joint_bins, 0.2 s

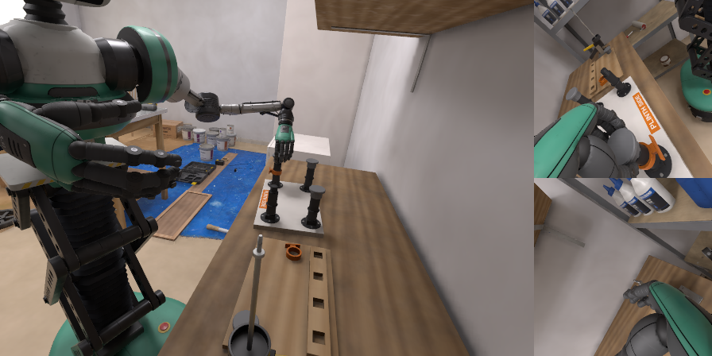R joints 17 16 -4 134 51 -71 94, 459 -52 410, 17 99 -3, 91 -17 -39, 96, tips 15 -12 123, 21 106 124, 4 106 125, -13 107 122, -28 104 102. L joints -26 54 54 72 92 -103 -96, 226 627 146, 0 0 -100, -54 84 0, 37, tips 15 -20 124, 22 -73 126, 4 -71 125, -12 -66 121, -27 -68 109. Torso joints 317. Base. Camera 748 -215 503, -51 75 -42, 80 59 9

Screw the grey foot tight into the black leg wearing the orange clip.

128 128 128 128 128 128 128 255 128 128 128 128 128 128 128 128 128 128 128 128 128 128 128 125 116 139 142 122 139 155 122 128 132 128 128 123 128 128 122 128 128 123 128 128 123 128 128 128 128 128
